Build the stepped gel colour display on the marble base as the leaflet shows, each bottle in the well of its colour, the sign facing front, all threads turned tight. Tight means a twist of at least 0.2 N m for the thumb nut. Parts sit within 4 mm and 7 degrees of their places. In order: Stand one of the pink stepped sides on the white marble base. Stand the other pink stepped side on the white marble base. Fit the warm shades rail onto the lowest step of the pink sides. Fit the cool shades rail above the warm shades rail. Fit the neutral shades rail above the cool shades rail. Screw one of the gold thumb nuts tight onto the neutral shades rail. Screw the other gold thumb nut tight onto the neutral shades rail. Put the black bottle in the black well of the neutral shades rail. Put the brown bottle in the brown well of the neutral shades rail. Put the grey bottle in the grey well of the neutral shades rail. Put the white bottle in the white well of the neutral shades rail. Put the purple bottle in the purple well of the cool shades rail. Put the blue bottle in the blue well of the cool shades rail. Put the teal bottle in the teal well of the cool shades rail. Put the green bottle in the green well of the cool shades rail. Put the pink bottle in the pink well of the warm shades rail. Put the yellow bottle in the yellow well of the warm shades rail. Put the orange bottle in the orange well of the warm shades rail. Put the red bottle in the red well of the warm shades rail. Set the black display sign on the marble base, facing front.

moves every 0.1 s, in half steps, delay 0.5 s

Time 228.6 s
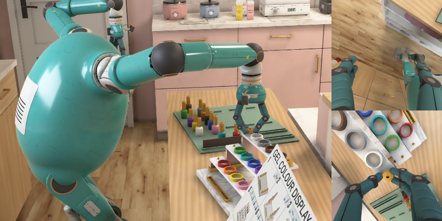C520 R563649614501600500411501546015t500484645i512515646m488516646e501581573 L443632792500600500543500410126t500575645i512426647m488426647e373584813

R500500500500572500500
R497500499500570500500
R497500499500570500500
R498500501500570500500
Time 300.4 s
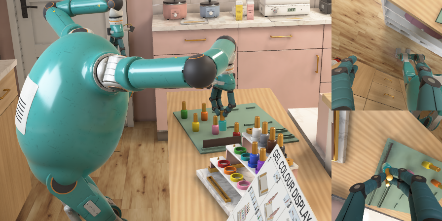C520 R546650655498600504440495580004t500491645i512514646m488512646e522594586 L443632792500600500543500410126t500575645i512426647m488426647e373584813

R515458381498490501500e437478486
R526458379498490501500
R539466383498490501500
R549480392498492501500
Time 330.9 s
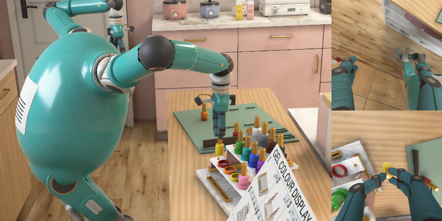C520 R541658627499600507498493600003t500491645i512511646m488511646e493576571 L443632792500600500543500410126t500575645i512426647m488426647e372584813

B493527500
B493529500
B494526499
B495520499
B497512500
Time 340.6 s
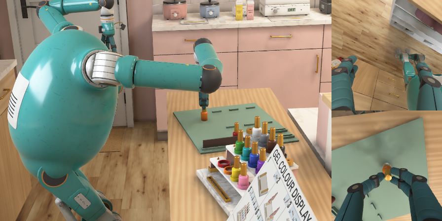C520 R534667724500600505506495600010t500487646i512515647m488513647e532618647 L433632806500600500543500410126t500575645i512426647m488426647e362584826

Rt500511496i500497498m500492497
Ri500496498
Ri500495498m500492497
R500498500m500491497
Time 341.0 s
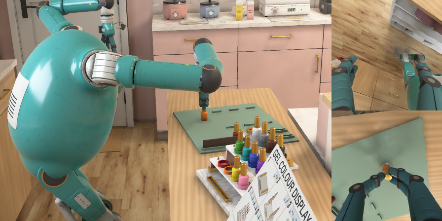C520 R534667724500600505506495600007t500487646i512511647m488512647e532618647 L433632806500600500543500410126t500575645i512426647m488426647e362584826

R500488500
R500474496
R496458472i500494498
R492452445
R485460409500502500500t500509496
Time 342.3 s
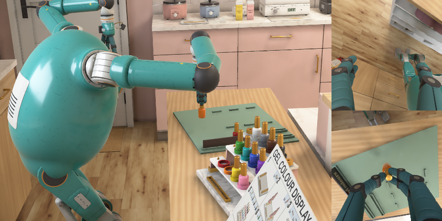C520 R530654698501600505508495600004t500490646i512511647m488512647e526609622 L433632806500600500543500410126t500575645i512426647m488426647e362584826

R482484384499504503500
R486484379498506501500e358404484
R494482372500508500500t500509497i500494498m500491497e373432494
R505480368500508500500t500507497i500495498m500494498e393458499
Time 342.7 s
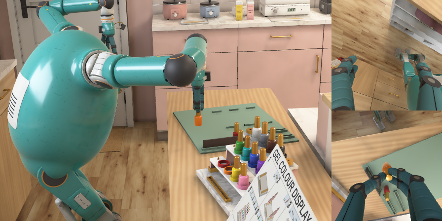C520 R525651670501600506512494599004t500490646i512511646m488512647e505593594 L433632806501600500543500410126t500575645i512426647m488426647e362584826

R519480367500506500500m500496499
R533482368498504501500t500508497i500493497m500495498
R550482373498504501500t500507497
R560486379498504501500t500508497i500492497m500494498
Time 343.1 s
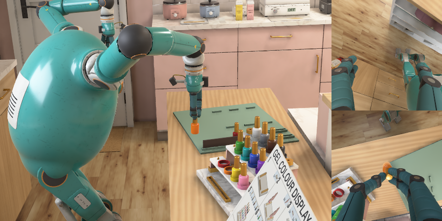C520 R521647644501600505516495599003t500491645i512511646m488510647e475569586 L432632806500600500543500410126t500575645i512426647m488426647e362584826

R569492383t500509496i500491496m500493497
R564502394497502499500
R554520416
R537532444t500510496i500492497
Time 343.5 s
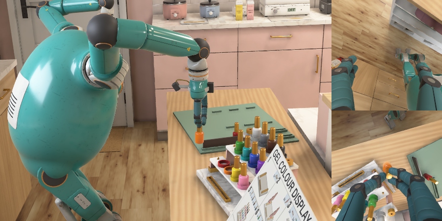C520 R525643616501600507521493598003t500491645i512512647m488510647e458563585 L432632806500600500543500410126t500575645i512426647m488426647e362584826

R519530473
R507522492t500508496i500493497m500495498
R503512501t500507497
R499508503m500496498
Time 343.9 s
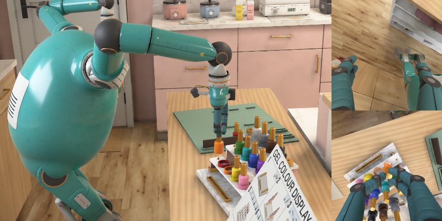C520 R538641591501600507523493597002t500491646i512512646m488509647e464567584 L433632806500600500543500410126t500575645i512426647m488426647e362584826

R498508501
R500506500
hold
hold
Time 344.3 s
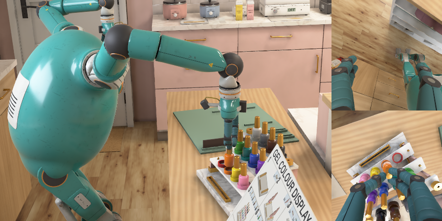C520 R543647583501600506523494597002t500491646i512512646m488509647e470570583 L433632806500600500543500410126t500575645i512426647m488426647e362584826

hold
hold
hold
hold
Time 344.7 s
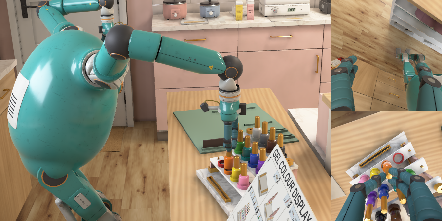C520 R542649583501600506523494597003t500491646i512512646m488510647e470570583 L433632806500600500543500410126t500575645i512426647m488426647e362584826

R502500496499500498500
R502502496498500497500
R501508497
R499510498
R500510500
R500510500
R500510500
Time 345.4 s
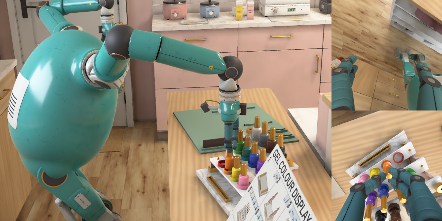C520 R543649583502600505523494597003t500491646i512512646m488510647e470570583 L433632806500600500543500410126t500575645i512426647m488426647e362584826

R500506500
hold
R500500500
hold
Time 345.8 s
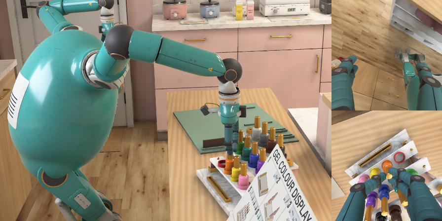C520 R543651583502600505523495597003t500491646i512512646m488510646e470571583 L433632806500600500543500410126t500575645i512426647m488426647e362584826

hold
R500502500t500504499i500496499m500498500
Rt500501500i500499500m500499500
Rt500499500i500501500m500501500
Rt500497500i500503500m500503500
R500500500t500496500i500504500m500504500
R500496500t500491500i500508500m500508500
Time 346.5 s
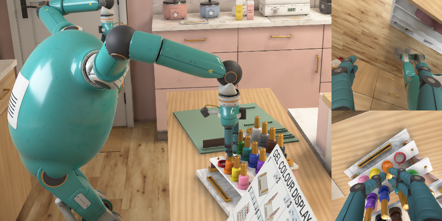C520 R543652582502600505523495597003t500491646i512512646m488510646e471571583 L433632806500600500543500410126t500575645i512426647m488426647e362584826

R500488500t500486500i500516500m500517500
R501478502i500516499m500517499
R494464513i500513499m500516500
R484456528i500502500m500505500
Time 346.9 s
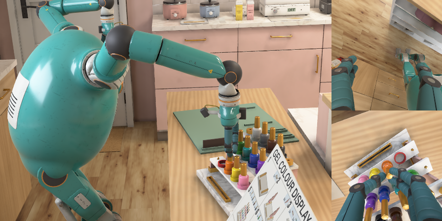C520 R543652582502600505523495597006t500489646i512514647m488511647e471571583 L433632806500600500543500410126t500575645i512426647m488426647e362584826

R465468559500498500500i500495500m500498500
R450488590500494500500i500493500m500495500
R450504611501490502500i500495500
R463514618501488502500
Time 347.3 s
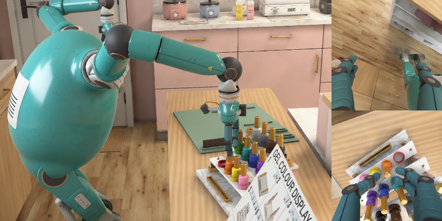C520 R543649583502600505523495597035t500476646i512529646m488526646e470570583 L433632806500600500543500410126t500575645i512426647m488426647e362584826

R489520622501486502500
R515522623501484502500
R538522619501482502500
R554520614503482501500
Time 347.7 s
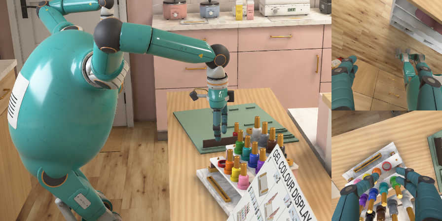C520 R535643598503600504520495598035t500474646i512527646m488527646e463566584 L432632806500600500543500410126t500575645i512426647m488426647e362584826

R562518609502484499500
R566516608502484499500
R567516609502484499500e618594546
R565518606500486500500
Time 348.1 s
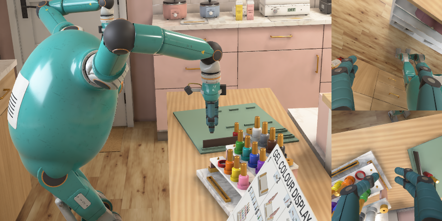C520 R534648624501600504510496599034t500474646i512525646m488525646e469567585 L432632806500600500543500410126t500575645i512426647m488426647e362584826

R558518594499488498500
R546522577500492500500
R527522547502496499500
R512524521501498497500
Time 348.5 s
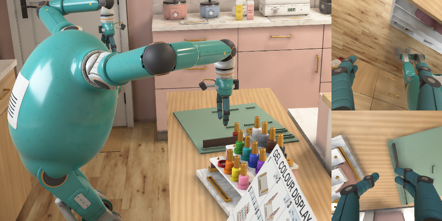C520 R548652648500600505497495600034t500474646i512525646m488525646e494584588 L433632806500600500543500410126t500575645i512426647m488426647e362584826

R503516505
hold
hold
hold
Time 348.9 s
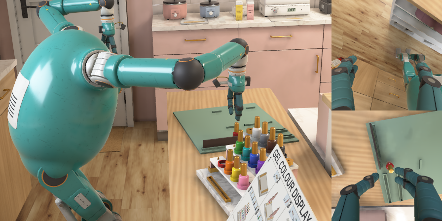C520 R559656667499600505490495599034t500474646i512525646m488525646e514600602 L433632806500600500543500410126t500575645i512426647m488426647e362584826

hold
R499506498t500506499i500496500m500496500
R498514501
R498526501i500496500m500496500
R497534502501500502500t500505500i500496500m500496500
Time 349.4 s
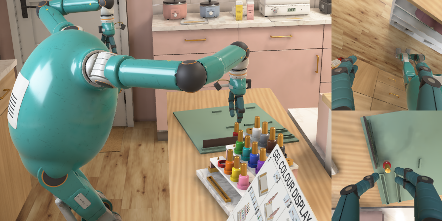C520 R560659668500600505489495599034t500474646i512525646m488525646e516602604 L433632806500600500543500410126t500575645i512426647m488426647e362584826

R498530501i500496500m500496500
R500520500t500504500i500496500m500496500
R500510500t500504500i500496500m500496500
Rt500504500i500496500m500496500
Rt500504500i500496500m500496500
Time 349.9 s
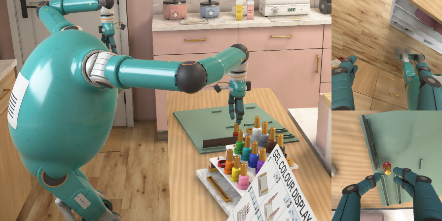C520 R559662668500600505489495599025t500479645i512522646m488522646e516603604 L433632806500600500543500410126t500575645i512426647m488426647e362584826

Rt500504500i500496500m500496500
Rt500504500i500496500m500496500
Rt500504500i500496500m500496500
Rt500499500i500495500m500501500
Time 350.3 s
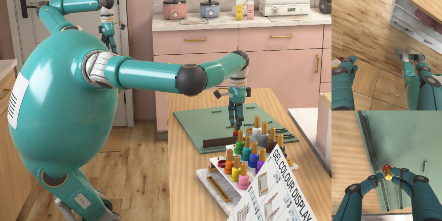C520 R559666668499600505489495599016t500484645i512518646m488517646e516605604 L433632806500600500543500410126t500575645i512426647m488426647e362584826

Rt500502499i500499499m500499499
Rt500506497i500497498m500496498
Rt500509497i500497498m500494498
Rt500507497
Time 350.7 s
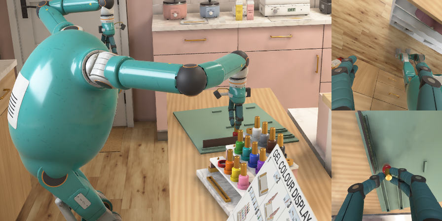C520 R559666668499600505489495599008t500488645i512513646m488514646e516605604 L433632806500600500543500410126t500575645i512426647m488426647e362584826

Ri500496499
hold
Rm500494498
hold
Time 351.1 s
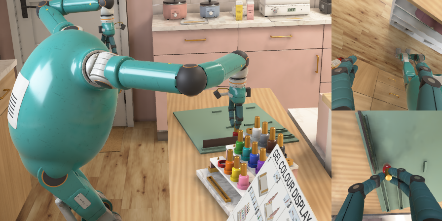C520 R559666668499600505489495599006t500489645i512512646m488513646e516605604 L433632806500600500543500410126t500575645i512426647m488426647e362584826

hold
R500488500t500507497i500495498
R499474498
R493452492m500494498
R484438479
R462434450m500493498
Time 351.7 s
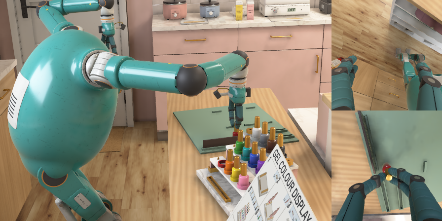C520 R559666668499600505489495599005t500490645i512511646m488513646e516605604 L433632806500600500543500410126t500575645i512426647m488426647e362584826

R440444423498504501500t500508497i500495498
R425460405498510501500i500494498
R421474398501514502500m500493497
R422484395501516502500t500508496e367398456
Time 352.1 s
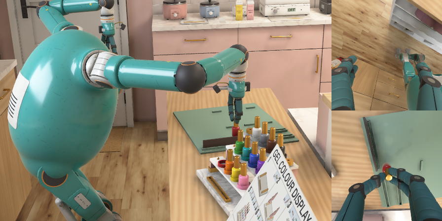C520 R558659667499600505489495599005t500490645i512511646m488513646e516603603 L433632806500600500543500410126t500575645i512426647m488426647e362584826

R425488393501518502500e365408473
R439486385501520502500
R460486378501522502500
R493486375501520502500
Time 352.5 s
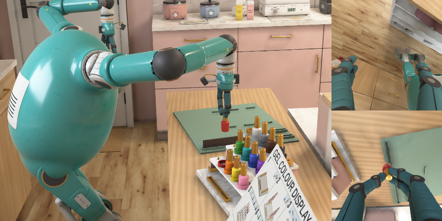C520 R545648650500600505494495600005t500490645i512511646m488513646e501589591 L433632806500600500543500410126t500575645i512426647m488426647e362584826

R525488378501518502500
R542496391499516503500
R545506410498512501500
R534516439497508499500
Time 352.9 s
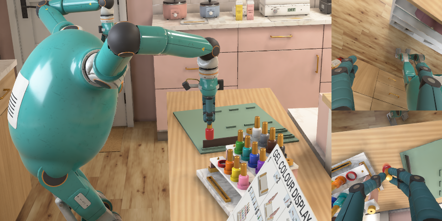C520 R531645626501600506508494600004t500490645i512511646m488512646e472569584 L432632806500600500543500410126t500575645i512426647m488426647e362584826

R520522466
R506520487
R502512496
R500508500
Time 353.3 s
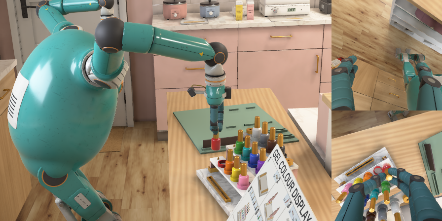C520 R536644601500600507521493598004t500490645i512511646m488512646e464566584 L433632806500600500543500410126t500575645i512426647m488426647e362584826

R500506500
hold
hold
hold
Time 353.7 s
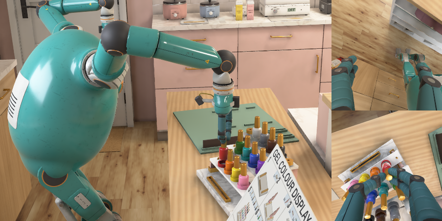C520 R539648594501600506523494597004t500490645i512511646m488512646e467568584 L433632806500600500543500410126t500575645i512426647m488426647e362584826

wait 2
R500502500502502499500
R499506498503502498500
R499510498503500498500
R499512498503500498500
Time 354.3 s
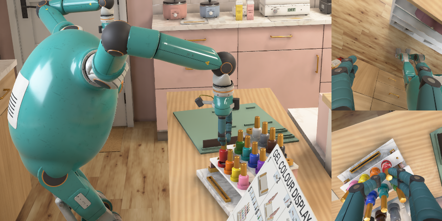C520 R539649594501600506523494597004t500490645i512511646m488512646e468568584 L433632806500600500543500410126t500575645i512426647m488426647e362584826

R500512500
R500510500
R500512500
R500510500
hold
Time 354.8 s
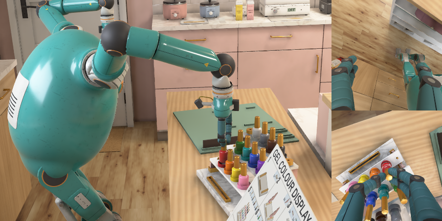C520 R539650594502600508524492597004t500490645i512511646m488512646e467568584 L433632806500600500543500410126t500575645i512426647m488426647e362584826

hold
R500500500t500507498i500495498m500494498
R500502500t500503499i500498499m500497499
Rt500499500i500501500m500501500
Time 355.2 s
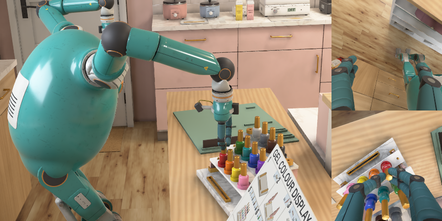C520 R539652594503600509524491597004t500490645i512511646m488512646e468569584 L433632806500600500543500410126t500575645i512426647m488426647e362584826

R500500500t500498500i500502500m500502500
R500498500t500497500i500503500m500503500
R500496500t500496500i500504500m500504500
R500488500t500489500i500511500m500511500
R501480502t500488500i500512500m500511500
R499464507t500490500i500509500m500507500
R497452520
R493460557500498500500
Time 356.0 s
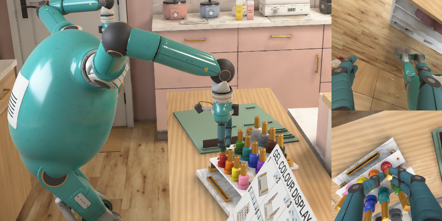C520 R539653594503600509524491597009t500488645i512513646m488514646e468569584 L433632806500600500543500410126t500575645i512426647m488426647e362584826

R490478595498494501500t500499500
R487502615498484501500
R488520620498476501500
R488530620498470501500
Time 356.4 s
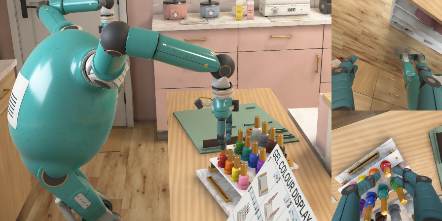C520 R539648595503600509524491597031t500476645i512524646m488525646e467568584 L433632806500600500543500410126t500575645i512426647m488426647e362584826

R486532621498466501500
R485534619498466501500
R486538614498468501500
R490544595500476500500
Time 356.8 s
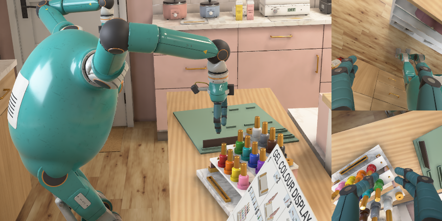C520 R537643612502600508518492598034t500474645i512525646m488525646e468567585 L432632806500600500543500410126t500575645i512426647m488426647e362584826

R494548570500482500500
R495540540500490500500
R497530515500496500500
R498516501
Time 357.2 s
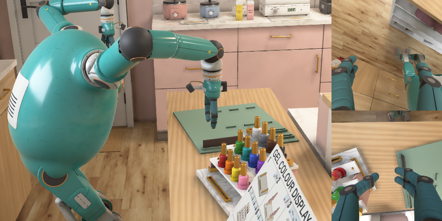C520 R535650638500600505494495600034t500474645i512525646m488525646e482574585 L433632806500600500543500410126t500575645i512426647m488426647e362584826

hold
R500500500
hold
hold
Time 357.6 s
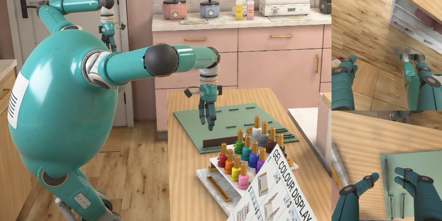C520 R533660654499600504480496598034t500474645i512525646m488525646e496586589 L433632806500600500543500410126t500575645i512426647m488426647e362584826

hold
hold
hold
R502500499
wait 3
R502508499t500505500i500496500m500495500
R502516499500498500500
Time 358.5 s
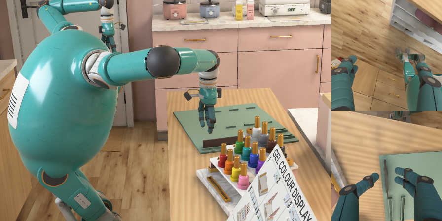C520 R533662654499600504480496598034t500474645i512525646m488525646e497587589 L433632806500600500543500410126t500575645i512426647m488426647e362584826

R503526498i500496500
R504534500t500505500i500496500m500495500
R503540501t500504500i500496500m500495500
R500540500t500505500i500496500
R500532500t500505500i500496500m500495500
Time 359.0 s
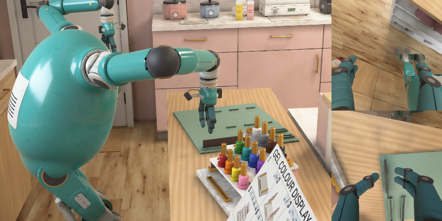C520 R533662654499600504480496598033t500475645i512525646m488524646e497587589 L433632806500600500543500410126t500575645i512426647m488426647e362584826

R500520500t500504500i500496500m500495500
Rt500504500i500496500m500495500
R500502500t500504500i500496500m500495500
Rt500504500i500496500m500495500
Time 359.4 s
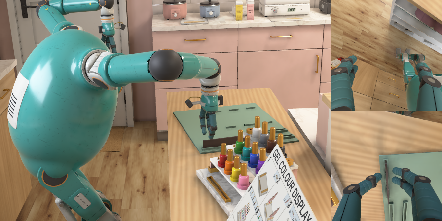C520 R534669654499600504479496598021t500481645i512520646m488518646e499590589 L433632806500600500543500410126t500575645i512426647m488426647e362584826

Rt500504500i500496500m500495500
Rt500505500i500496500m500495500
Rt500499500i500496500m500500499
Rt500499500i500496500m500500499
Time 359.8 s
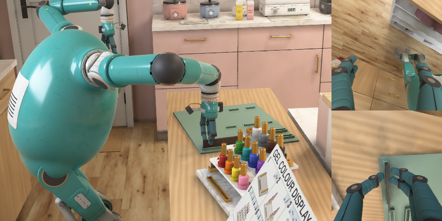C520 R534674654499600504479496598011t500486645i512515646m488513647e500592590 L433632806500600500543500410126t500575645i512426647m488426647e362584826

Ri500495500
Rt500501500i500500499
Rt500510496i500495498m500494498
Rt500518492i500489495m500488495
